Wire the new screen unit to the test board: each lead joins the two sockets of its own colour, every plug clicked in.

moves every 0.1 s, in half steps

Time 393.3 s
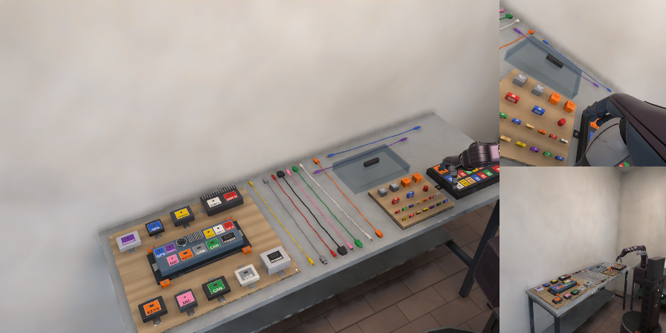C541 R657781547500600499486501599081t513490603i518589604m503590605r489590602l476588586e727730511

hold
Rm500499500
Ri498500500m500484499r500491501l500498501
Ri496500500m500463488r500464495l502480506
Ri496500500m501453468r502447473l505455497
Ri497500500m502465463r502458456l506449473
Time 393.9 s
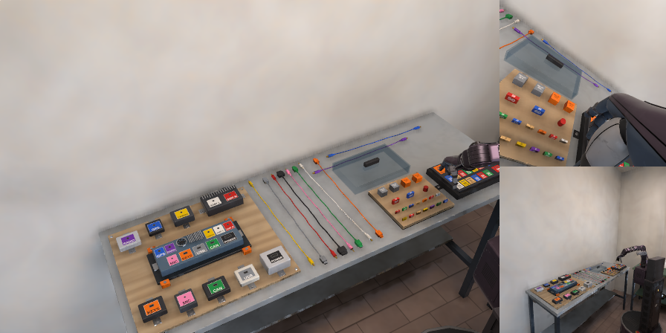C541 R657781547500600499486501599064t513490603i514589604m504544584r490542586l479553589e727730511

Rm501485474l503469461
Rl502491469
Rm500499495l500500489
Rt500501500i500499500m500500496r500500496l501500495
Rt500508501i500491500
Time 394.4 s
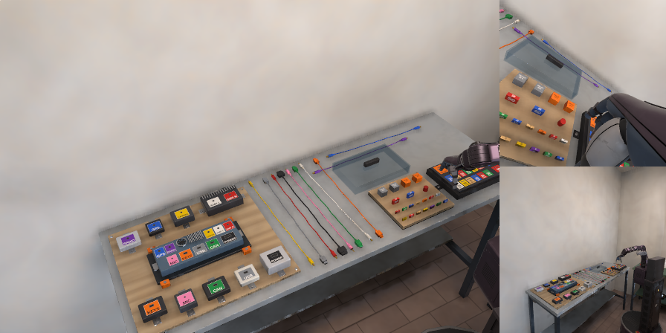C541 R657781547500600499486500599059t513491603i513587604m505536563r491534557l482533551e727730511

R500496500t500512496i500486493
Rt500514490i500485487
Rt500512487i500489488
R498500499t500511490i500490494
Rt501511495i501490498
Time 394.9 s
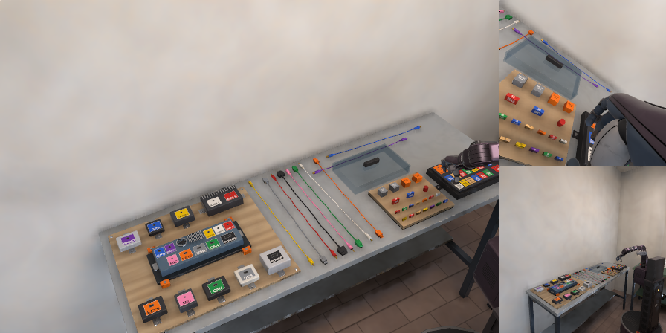C541 R657780547500600499486500599027t513511591i513565592m505537563r491533556l482533550e727730511

Rt501510498i502488500
Rt501510500i500497500
Rt500507498i501494497m500500498r500500498l500500499
Rt500501500i500496500m501500500r500500499l500500501
R500496500t500503499i500495499l500500501
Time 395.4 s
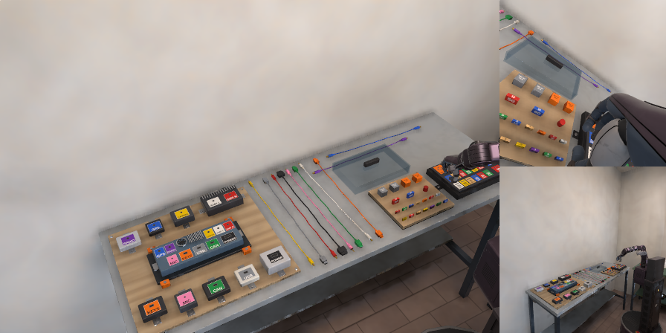C541 R657780547500600499486501599012t514522590i515555591m505536562r491533555l482533550e727730511

R500488500t501510496i503486494m500500499r500501499l500500499e500486500
R500478500t501503501i500500501m499500500r500500501l501500500e500476500
R499472497t501506498i501495498m500500499r500500499l500500499e500466500
R498464499t500497502i498507503m500500501r500500501l500500501e500460500
R500456500i499505502e500454500
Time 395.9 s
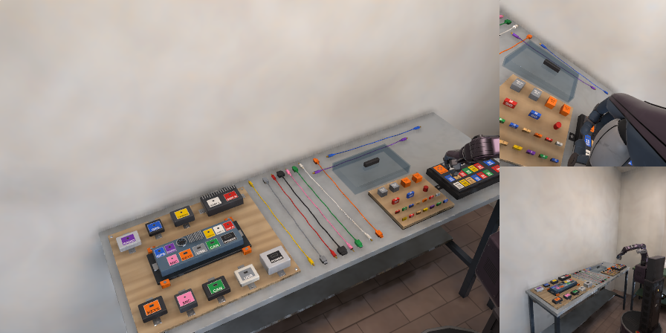C541 R657773547500600499486501599004t515528589i516551590m505536562r492534555l482533550e727724511

R500448500e500452500
R500444500t500498501e501452498
R498446499e501454498
R498452499e500456500
R500456500e500456500
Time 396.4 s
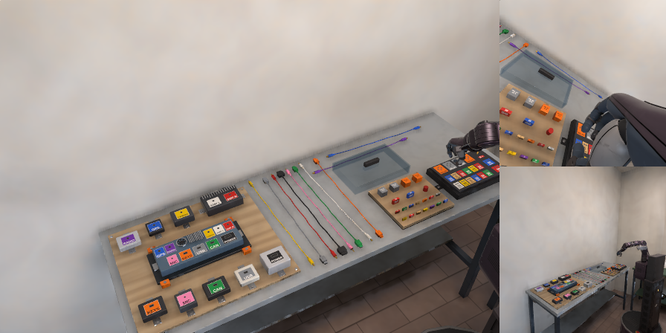C541 R657760547500600499486500599008t515525591i515554592m505536562r492534556l482533550e727712510

R500458500e500454500
R500458500e500454500
R498456499e500454500
R498456499e500454500
R500454500e500454500
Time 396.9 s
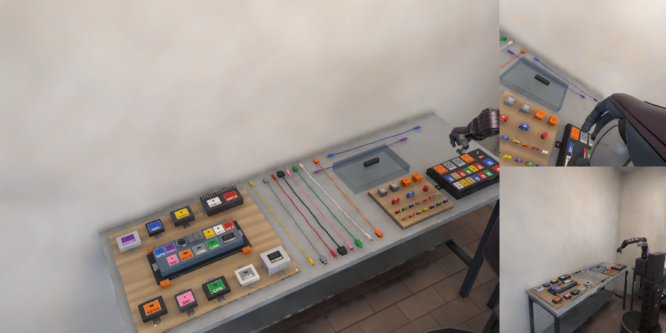C541 R657750547500600499486501599008t515525591i515554592m505536562r492534556l482533550e727701510

R500456500e500454500
R500456500e500454500
R499456497e500454500
R499456497e500456500
R500456500e500456500
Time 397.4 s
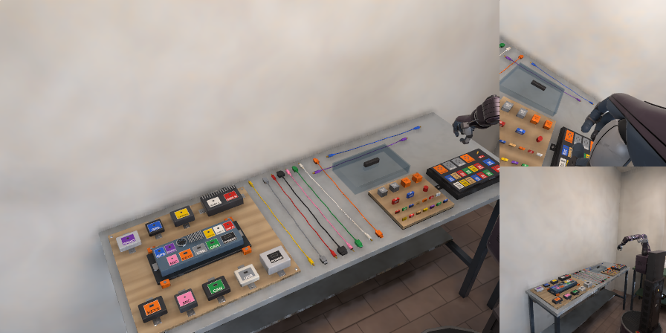C541 R657738547500600499486500599008t515525591i515554592m505536562r492534556l482533550e727690510

R500458500e500456500
R500460500e499456502
R498458499e500456500
R498456499e500456500
R498454499e500454500
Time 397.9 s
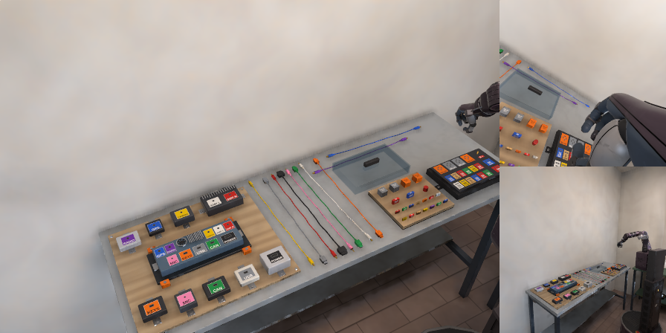C541 R657727547500600499486501599008t515525591i515554592m505536562r492534556l482533550e727679510

R500456500e500454500
R500456500e500454500
R500458500e500454500
R498454499e500454500
R498456499e500454500
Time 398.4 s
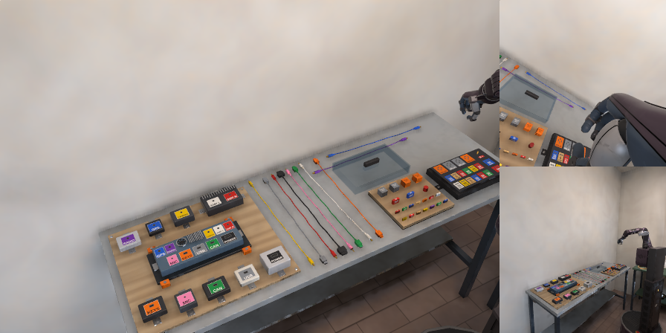C541 R657716547500600499486500599008t515525591i515554592m505536562r492534556l482533550e727668510

R498456499e500454500
R500456500e500454500
R500456500e500454500
R500458500e500454500
R498464499e499454502
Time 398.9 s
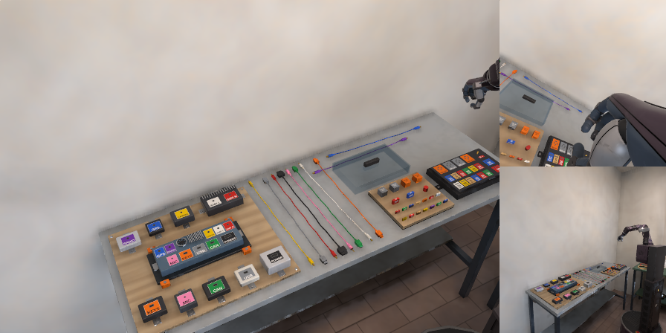C541 R657706547500600499486501599008t515525591i515554592m505536562r492534556l482533550e727657510

R498470499e499458502
R498480499e499472502
R500490500e500486500
R500496500
hold
hold
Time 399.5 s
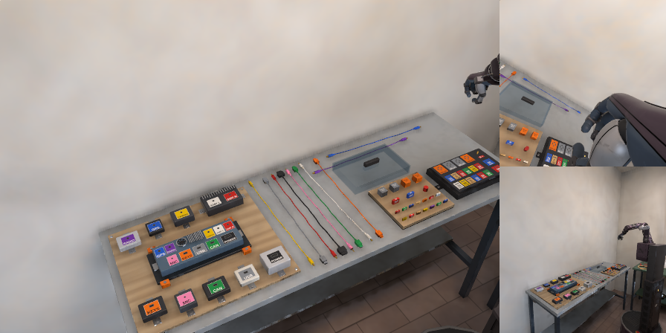C541 R657701547500600499486501599008t515525591i515554592m505536562r492534556l482533550e727650511

B501501502
B506505510
R498500499 B512510522
B519517535
B525522545
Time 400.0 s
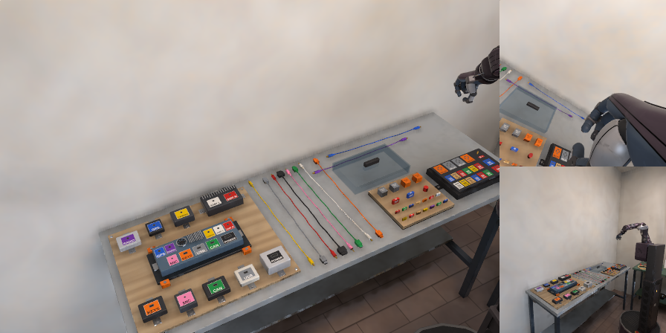C541 R647701548499600500480500598008t515525591i515554592m505536562r492534556l482533550e719650517

B531527554
B535532563
B537535569
B539537574
B541539578
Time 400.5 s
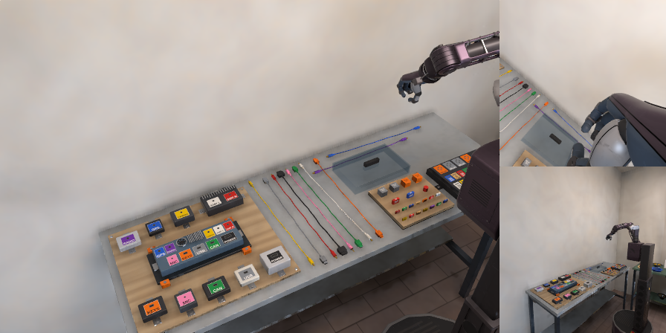C541 R604701551500600499457500590008t515525591i515554592m505536562r492534556l482533550e682650537

B541539577
B540538575
B539536572
B536533567
B532529559
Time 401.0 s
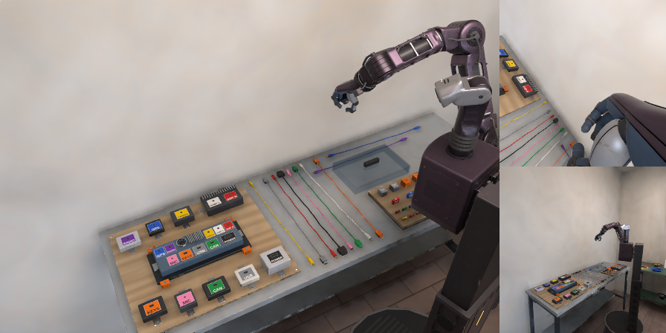C541 R556701541500600499434501575008t515525591i515554592m505536562r492534556l482533550e635650549

B527525550
B522519539
B515513528
B509508517
hold
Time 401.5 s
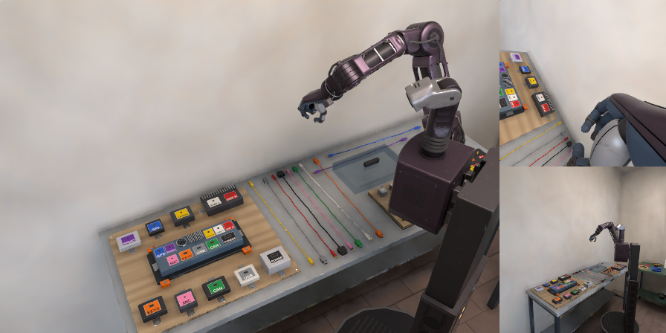C541 R534701531500600499424501566008t515525591i515554592m505536562r492534556l482533550e611650550

hold
hold
hold
hold
hold
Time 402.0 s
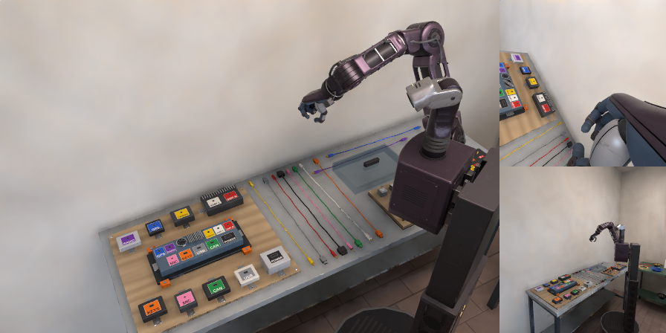C541 R534701531500600499424501566008t515525591i515554592m505536562r492534556l482533550e611650550

hold
hold
R498506499500498500500
R492518499497492497500
R481540500492484491500
R470564501487474487500e462528534
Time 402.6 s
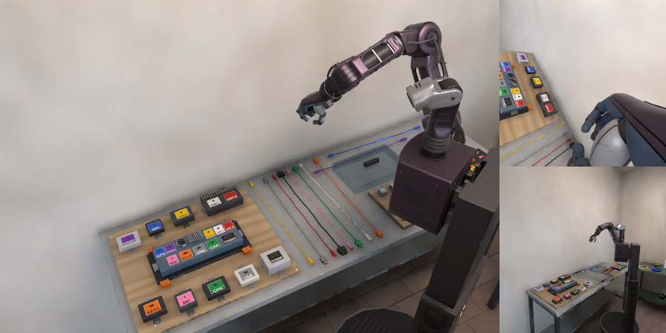C541 R533704531502600497421504562008t515525591i515554592m505536562r492534556l482533550e609652552

R463588498484464484500e450542543
R463610492480454485500e441556552
R464628486475448486500e435574563
R469644478470444488500e432590566
R479654468467442491500e433606565
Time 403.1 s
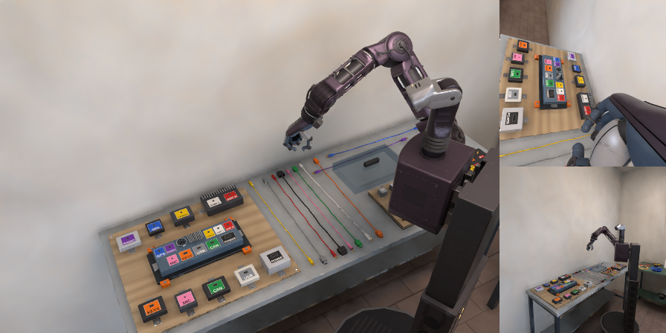C541 R525731528519597483406522525008t515525591i515554592m505536562r492534556l482533550e595667565

R490658459463440497500e438618562
R501654450461444504500e448626557
R512648443461450511500e457632547
R522638438462456513500e467632538
R527620437464464514500e475626526
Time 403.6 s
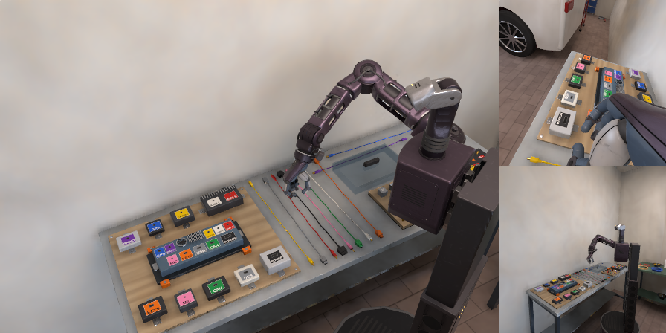C541 R526768515528589465405519474008t515525591i515554592m505536562r492534556l482533550e582697577

R530600440468472515500e486612518
R530582447472478514500e494598513
R526560458479486514500e499574508
R520542471484492510500e500554506
R512522483492496506500
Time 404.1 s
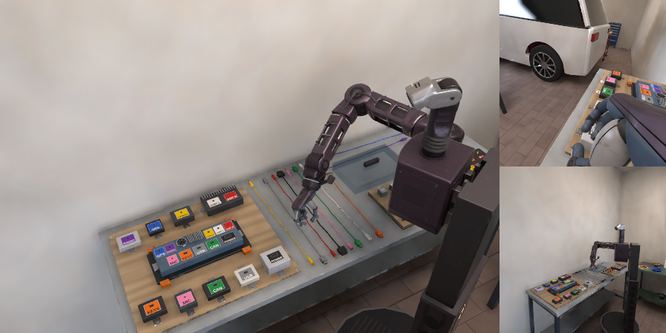C541 R532786503525583451410501456008t515525591i515554592m505536562r492534556l482533550e580719580

R507510492
R501502496
hold
hold
R498528506
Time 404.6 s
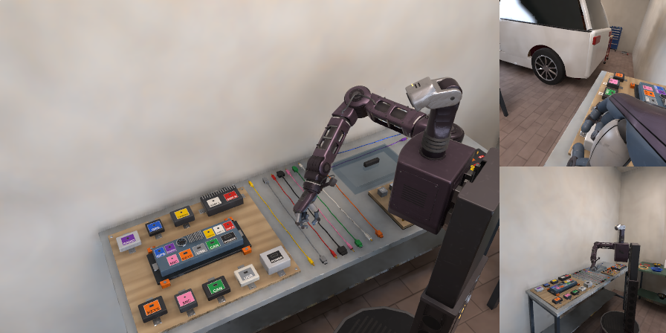C541 R533787502525583450410500456008t515525591i515554592m505536562r492534556l482533550e580720580

R494558513
R492586518
R489598520
R493606517e519602487
R494606511e517596478
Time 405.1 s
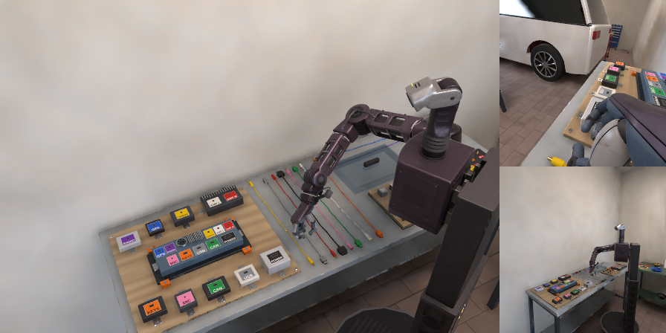C541 R531806506525583450411500455008t515525591i515554592m505536562r492534556l482533550e584741579

R499594504e514580475
R498572499e512562476
R500542500e507534485
hold
hold
